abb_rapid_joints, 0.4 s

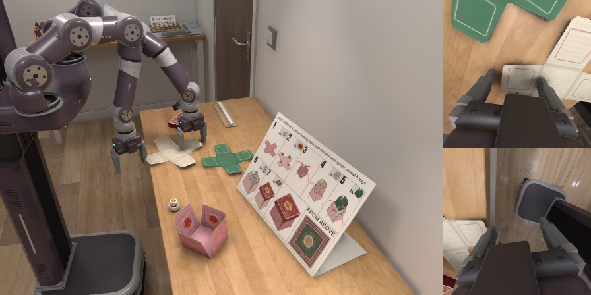R joints -33 61 24 114 0 -18 94, 268 -56 20, -1 0 -100, -87 -49 1, 94. L joints -15 60 49 36 0 35 -46, 503 75 18, -1 0 -100, -88 -48 0, 94. Torso joints 831. Base. Camera 480 -1226 835, 9 83 -55, 99 -11 -1
T_ROB_R: MoveAbsJ [-32.7,60.9,23.9,113.9,0.1,-18.3,93.5], vmax, fine, tool0;
T_ROB_R: g_MoveTo 93.5;
T_ROB_L: MoveAbsJ [-14.6,60.4,49.5,35.7,-0.4,34.7,-46.3], vmax, fine, tool0;
T_ROB_L: g_MoveTo 93.6;
Set_torso [830.7];
Set_base [0.0,0.0,0.0];

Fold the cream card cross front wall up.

T_ROB_R: MoveAbsJ [-32.6,61.9,23.1,112.0,-0.1,-16.5,93.5], vmax, fine, tool0;
T_ROB_L: MoveAbsJ [-14.6,62.2,48.9,34.8,-0.4,34.1,-46.2], vmax, fine, tool0;
